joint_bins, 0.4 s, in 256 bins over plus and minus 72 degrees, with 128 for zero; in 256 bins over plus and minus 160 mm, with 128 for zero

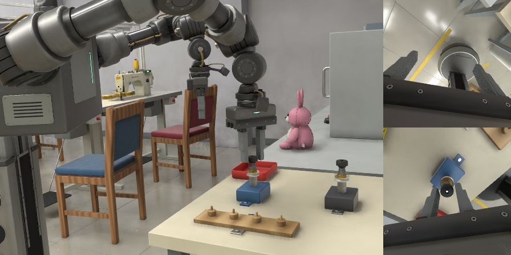R joints 112 15 -127 92 -59 21 -129, 566 -166 104, 0 0 -100, -90 -43 0, 32. L joints 109 40 -100 124 -84 13 173, 445 259 155, 0 0 -100, 0 -100 0, 110. Torso joints 677. Camera 468 -1157 351, -4 98 -17, 100 3 -5

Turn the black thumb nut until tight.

128 128 128 128 128 128 127 39 128 128 128 128 128 128 128 255 128
